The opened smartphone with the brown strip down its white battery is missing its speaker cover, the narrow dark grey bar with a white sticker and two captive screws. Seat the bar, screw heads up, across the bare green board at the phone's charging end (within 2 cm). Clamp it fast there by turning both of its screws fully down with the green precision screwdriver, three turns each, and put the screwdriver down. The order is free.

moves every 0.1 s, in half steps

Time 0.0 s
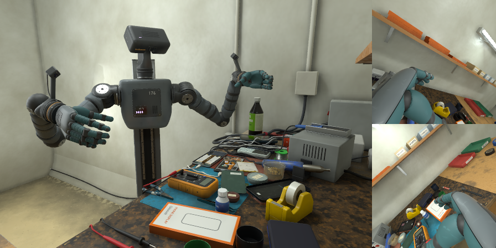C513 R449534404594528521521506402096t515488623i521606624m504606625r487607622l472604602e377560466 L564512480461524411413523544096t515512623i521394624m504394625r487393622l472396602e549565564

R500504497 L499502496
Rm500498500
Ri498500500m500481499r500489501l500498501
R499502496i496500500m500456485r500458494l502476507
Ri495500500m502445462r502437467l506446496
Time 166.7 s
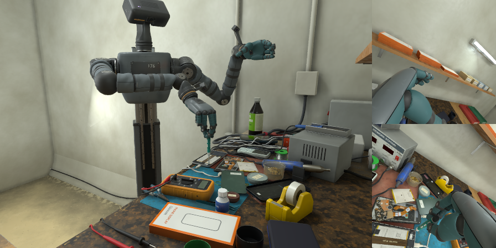C513 R520555454509599490558486420002t515538624i524556626m506553625r489543556l478542551e437511454 L564483480461524411413523544096t515512623i521394624m504394625r487393622l472396602e549536563

R503506500501568502500
R500504500500544500500
hold
Rt500507498i499495498m500498499
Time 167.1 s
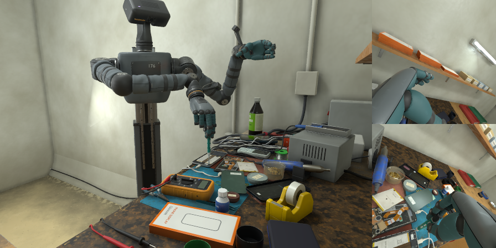C513 R520555454506599487529486405002t515538624i524556626m506553625r489543556l478542551e446513459 L564483481461524411413523544096t515512623i521394624m504394625r487393622l472396602e549536563

R498506497501500502500t500505498m500499499r500500501l500499501
hold
R500504500t500507497i498494498m500498499
R500496500t500508497
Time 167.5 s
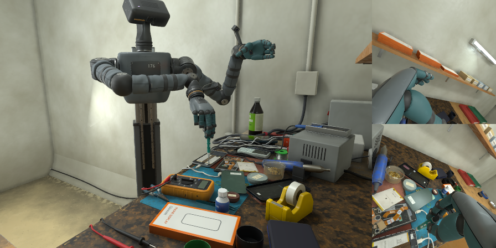C513 R520555454505599488529487405002t515538624i525556626m506553625r490542557l478541552e446513459 L564483480461524411413523544096t515512623i521394624m504394625r487393622l472396602e549536563

R499488498500496500500r500500499l501500499
R498490494500464500500t500505499i499495499m500499500l501500500
R496498491501426502500r500500501e431486459
R493500490502408499500i499494498m500498500e414486457
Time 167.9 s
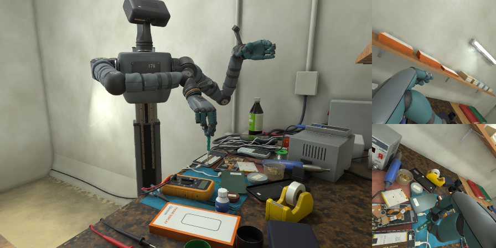C513 R520553454507599490554487417002t515538624i525556627m506554625r490542557l478541552e439511455 L564483480461524411413523544096t515512623i521394624m504394625r487393622l472396602e549536563

R493502490502404499500t500506498m500497499r500500501e416488466
R497502492500412500500t500508498e439488479
R500500493500422500500t500508497i498495498r500500499e459476486
R500502493502428499500l500501499
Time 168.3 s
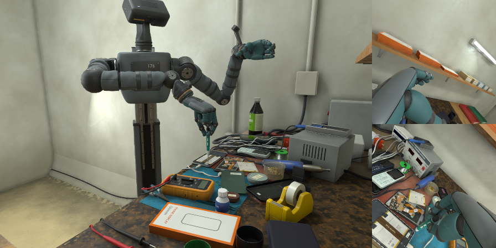C513 R519553453512599497594488467002t515538624i525555626m506553625r490542558l478541552e425508449 L564483480461524411413523544096t515512623i521394624m504394625r487393622l472396602e549536563

R500502490502434499500r500501498
R500502490502438499500
R501502492500440500500
R502504493499436498500
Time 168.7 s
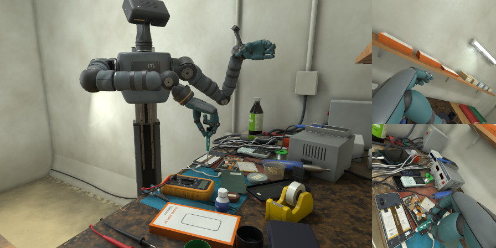C513 R519553452512599503598488513002t515538624i525556626m506553625r490543556l478542551e425509450 L564483480461524411413523544096t515512623i521394624m504394625r487393622l472396602e549536563

R502504493499432498500
R501504494502438499500e551494517
R502502496502464499500
R501502494
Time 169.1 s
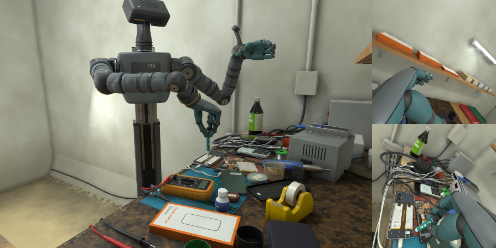C513 R520553452510599509585487551002t515538624i525556626m506553625r490543556l478542551e435510453 L564483480461524411413523544096t515512623i521394624m504394625r487393622l472396602e549536563

Rt500506498i498495498m500498499
Rt500505498r500499501l501499501
Rr500499502
Ri499496499l501499502
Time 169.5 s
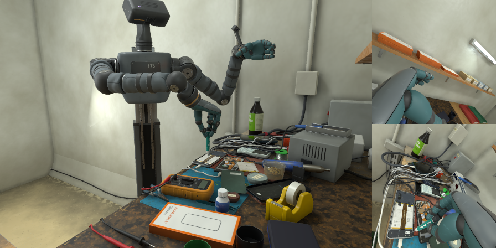C513 R520553452510599508585487551002t515537624i524556626m506553625r490542557l478541552e435510453 L564483480461524411413523544096t515512623i521394624m504394625r487393622l472396602e549536563

R502504496
R503508498
R503512498
R500512497
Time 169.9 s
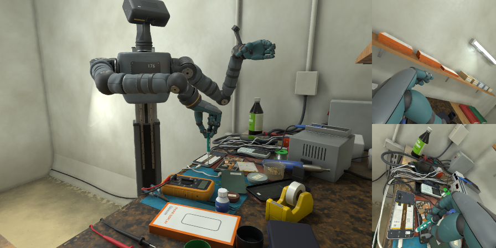C513 R520554452510599508585487551002t515538624i525556626m506553625r490542558l479541553e436511453 L564483480461524411413523544096t515512623i521394624m504394625r487393622l472396602e549536563

R499510496
hold
Rt501506498i498495498
Rt501507498
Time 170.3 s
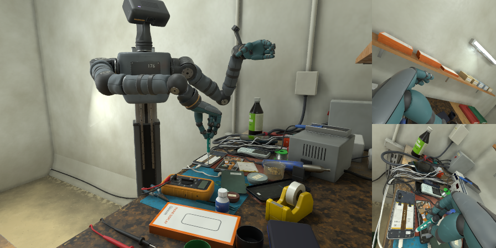C513 R520555452511599508585487551002t515538623i525556626m506553625r490542558l479541553e435511453 L564483480461524411413523544096t515512623i521394624m504394625r487393622l472396602e549536563

Rt501508498i498494498m500498499r500500499l500500499
R499502496l500501499
R499498496r500501498
R501496494t500507498i499495498l500501499
R502494496t500505498m500498499
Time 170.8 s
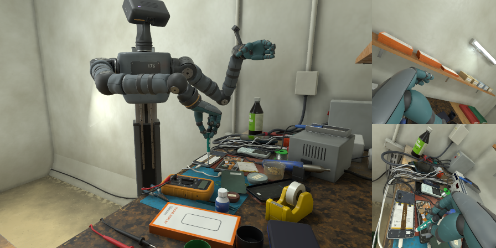C513 R520554452510599508585487551002t515538624i525556626m506553625r490543557l478542552e435511453 L564483480461524411413523544096t515512623i521394624m504394625r487393622l472396602e549536563

R500496497r500499501l501499501
Rt500505499
hold
hold
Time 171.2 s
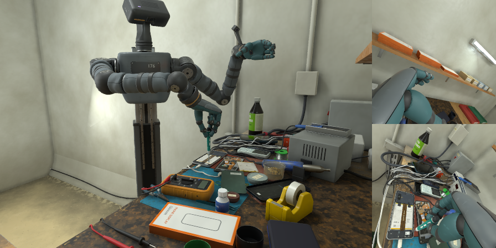C513 R520553452510599508585487551002t515537624i525555626m506553625r490542558l479541552e435510453 L564483480461524411413523544096t515512623i521394624m504394625r487393622l472396602e549536563

R499506496
R498508497
R498512497
R499512496
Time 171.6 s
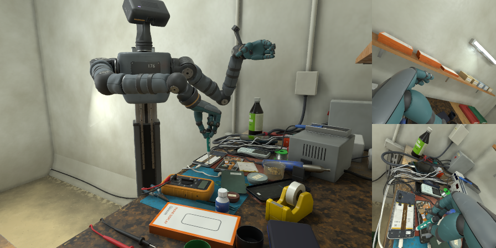C513 R520554452510599508585487551002t515537624i525555626m506553625r490542558l479541552e435511453 L564483480461524411413523544096t515512623i521394624m504394625r487393622l472396602e549536563

hold
R500506497t501507498r500500501
hold
Rt501508497r500500499
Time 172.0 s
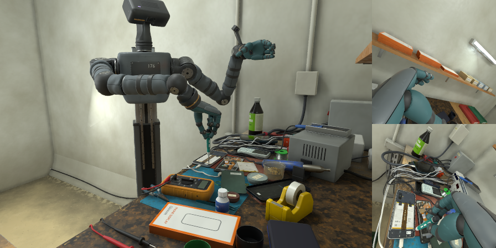C513 R520555452511599508585487551002t515538624i525556626m506553625r490542558l479541553e435511453 L564483480461524411413523544096t515512623i521394624m504394625r487393622l472396602e549536563

Rt501508497i498495498r500501498l500501499
R501500494i498494498m499497499
R501496494l500501499
R500494497t500506498i498495498m500498499
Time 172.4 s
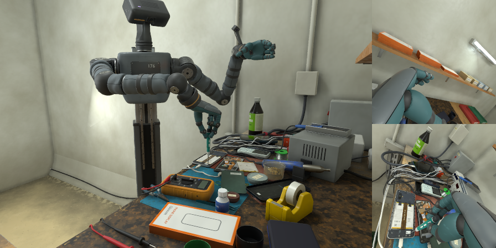C513 R520554452510599508585487551001t515538624i525556626m506553625r490543557l478542551e435511453 L564483480461524411413523544096t515512623i521394624m504394625r487393622l472396602e549536563

R500494497t500505499m500499500
Ri499495499r500499501l500499501
hold
hold
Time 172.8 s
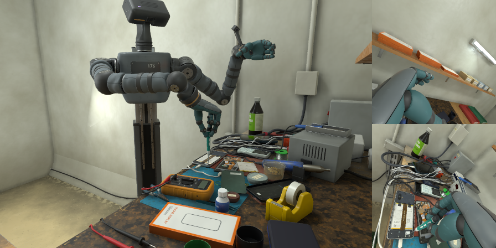C513 R520553452510599508585487551002t515538624i525556626m506554625r490542557l478541552e435510453 L564483480461524411413523544096t515512623i521394624m504394625r487393622l472396602e549536563

hold
R500506497
R500508497
R500512497
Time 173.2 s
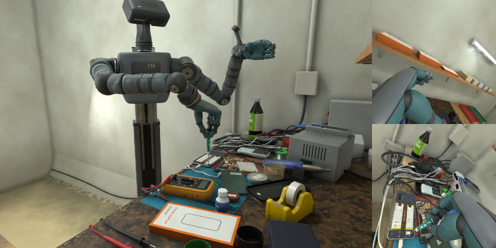C513 R520554452510599508585487551002t515538624i525556626m506554625r490542558l478541552e435511453 L564483480461524411413523544096t515512623i521394624m504394625r487393622l472396602e549536563

R501512494
R501508494
hold
Rt501507498i498495498m500497499
Rt501508497m500497498
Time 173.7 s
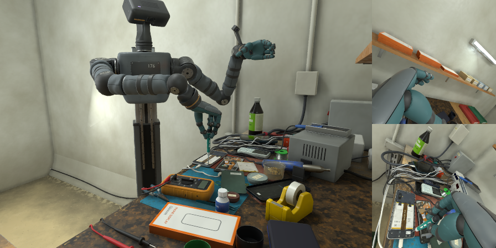C513 R520555452511599508585487551002t515538624i525555626m506553625r490542558l478541552e435511453 L564483480461524411413523544096t515512623i521394624m504394625r487393622l472396602e549536563

R499506496498504501500r500501499l501501499
R499506496498528501500i498494498e463488485
R499506496498554501500
R496506498500562500500r499500499
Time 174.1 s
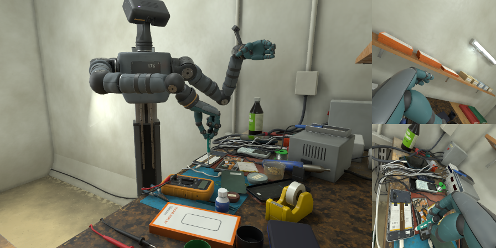C513 R520555452511599505594488533001t514538624i524556626m506553625r490543557l479542551e430509451 L564483480461524411413523544096t515512623i521394624m504394625r487393622l472396602e549536563

R497506500502558499500
R498504501502556499500
R498506501500554500500e489478496
R498506501500556500500e500508500
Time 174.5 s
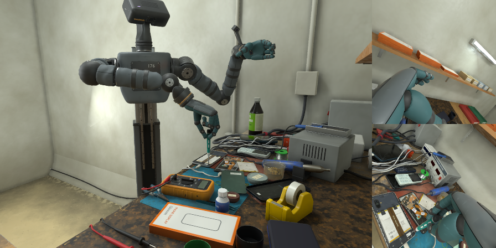C513 R520555453512599500599488492001t514538624i524556626m506553625r490543556l478542551e424503449 L564483480461524411413523544096t515512623i521394624m504394625r487393622l472396602e549536563

R499504498500562500500
R502504499500566500500
R502504499500570500500e537518512
R502504499500570500500e549538521
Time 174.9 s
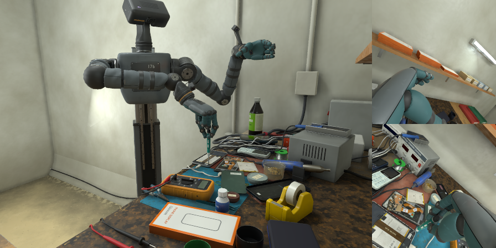C513 R520555453511599494584488447001t514538624i524555626m506554625r489543556l478542551e429506450 L564483480461524411413523544096t515512623i521394624m504394625r487393622l472396602e549536563

R502504499498570501500
R500504500498570501500
R501504502500570500500
R503504500501566502500
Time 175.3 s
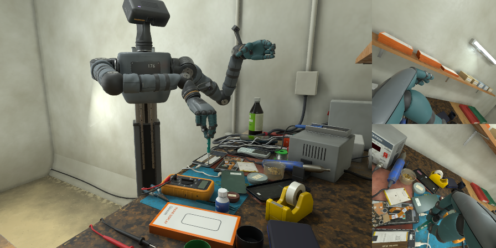C513 R520555454507599489546487412001t513538624i524555626m506554625r489543556l478542551e441512456 L564483480461524411413523544096t515512623i521394624m504394625r487393622l472396602e549536563

R502504499500542503500
R499504498
hold
hold
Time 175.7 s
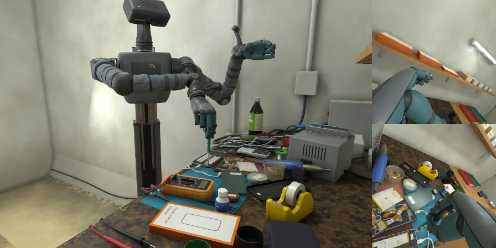C513 R520555454504599488529487405001t514538624i524555626m506554625r489543556l478542551e447512460 L564483480461524411413523544096t515512623i521394624m504394625r487393622l472396602e549536563

R499496498
R499488498500494500500t503507498m500495498r500501499
R498490497500460500500e462482474
R495496494500422500500
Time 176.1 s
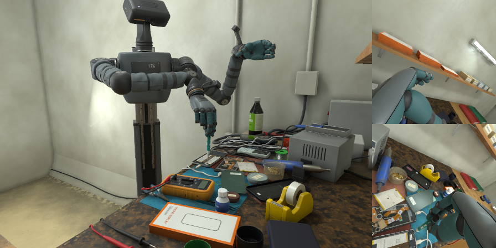C513 R521553454505599489541487410001t515538624i524555626m506553625r490543556l478542551e444510457 L564483480461524411413523544096t515512623i521394624m504394625r487393622l472396602e549536563

R493500490502406499500t501508498m500498499
R494502492502404499500
R498502494502410499500e437482477
R500502497502416499500e461460485
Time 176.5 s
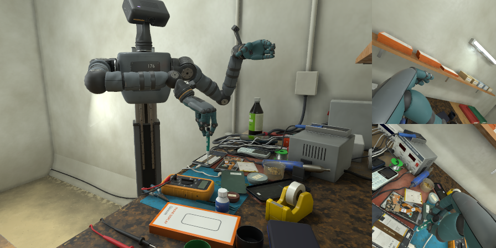C513 R519553453511599495589488456001t515538624i524556626m506553625r490543556l478542551e427509450 L563483480461524411413523544096t515512623i521394624m504394625r487393622l472396602e549536563

R499502496502426499500e477442490
R498500491500438497500e494456495
R502500489500444497500e500494500
R503500490500444500500e514522505
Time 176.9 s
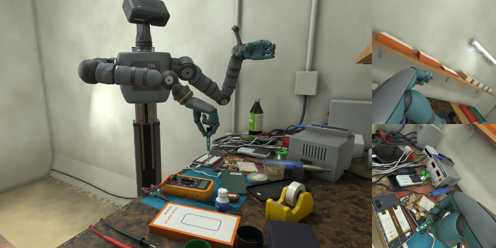C513 R520553453512599501599488504001t515538624i524556626m506553625r490543556l478542551e424502449 L564483480461524411413523544096t515512623i521394624m504394625r487393622l472396602e549536564

R502502493500440500500e524528509
R501504494499436498500
R501504494500440497500
R502504496502462499500t500508497
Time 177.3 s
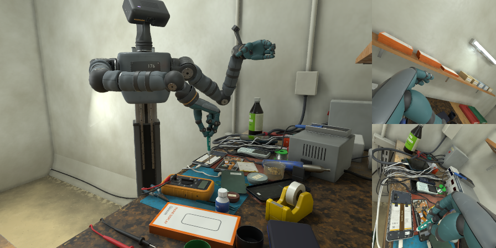C513 R520553452511599507588487547001t515538624i524556626m506553625r490543556l478542551e433509452 L564483480461524411413523544096t515512623i521394624m504394625r487393622l472396602e549536563

R500504497500486500500
hold
hold
Rt500506498i499495498
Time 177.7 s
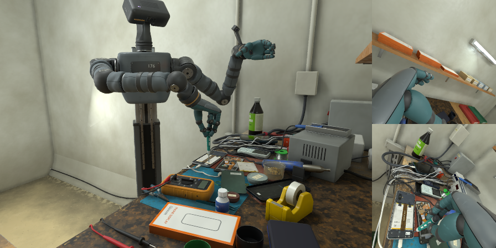C513 R520553453511599508584487552001t515538624i524556626m506553625r490543556l478542551e435509453 L564483480461524411413523544096t515512623i521394624m504394625r487393622l472396602e549536563

R501502494t500505498m501499499r500499501
R499504496l500499501
R498506497m500499500r500499502
R496510498i498496499l500499501
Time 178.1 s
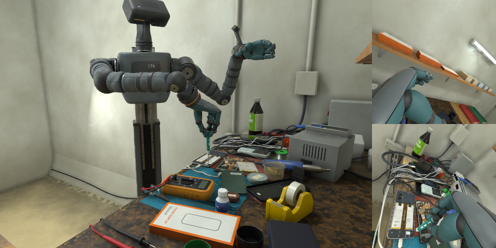C513 R520554453511599507585487552002t514538624i525555626m506554625r490542557l478541552e434510453 L564483480461524411413523544096t515512623i521394624m504394625r487393622l472396602e549536563

R498514497
R500512497
hold
hold
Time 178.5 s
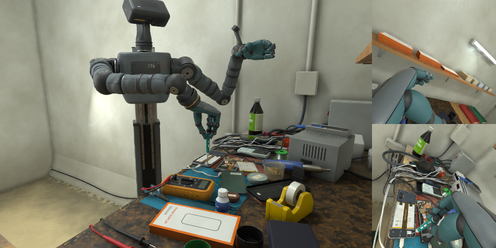C513 R519555453511599507585487552002t514538624i524556626m506553625r490542558l478541552e434510453 L564483480461524411413523544096t515512623i521394624m504394625r487393622l472396602e549536563

R499504496
hold
R499502496
R499496496
R499494496
R500494497
R500496497
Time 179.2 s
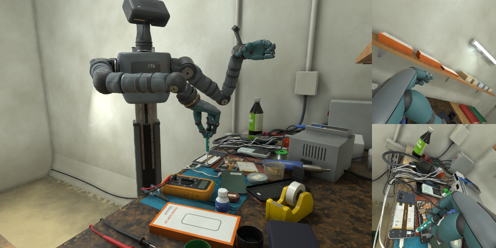C513 R519554453511599507585487552002t514538624i524556626m506554625r490542558l478541552e434510452 L564483480461524411413523544096t515512623i521394624m504394625r487393622l472396602e549536563

hold
hold
R501502494
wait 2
R502504499
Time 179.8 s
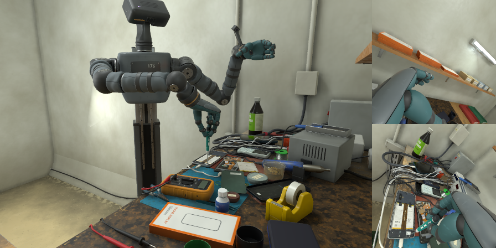C513 R519553453511599507585487552002t514538624i524556626m506553625r490542558l478541552e434510452 L564483480461524411413523544096t515512623i521394624m504394625r487393622l472396602e549536563

R504508499
R504512499
R503512498
R500508497
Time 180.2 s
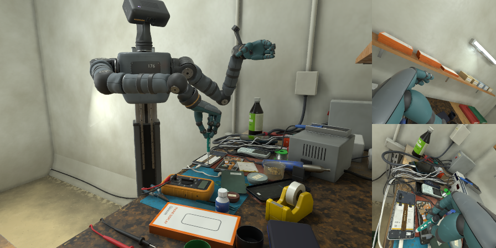C513 R520555453511599507585487552002t514538624i524556626m506554625r490542558l478541552e435510453 L564483480461524411413523544096t515512623i521394624m504394625r487393622l472396602e549536563

hold
hold
hold
R499504496498528501500e466482485
R500504497498556501500t500504499i499495498m500498499l501500501
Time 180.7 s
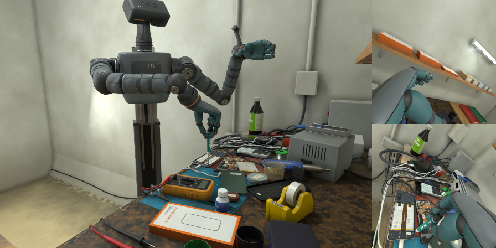C513 R520555453511599506589488545002t514538624i524556626m506554625r490542558l478541552e432509452 L564483480461524411413523544096t515512623i521394624m504394625r487393622l472396602e549536563

R497504500500562500500
R499504498502556499500t500506499i499495498m500497499l501500500
R500504497502554499500t500508498i499495498m500497499r500500499l500501499
R500506500502552499500r500501498e495466496
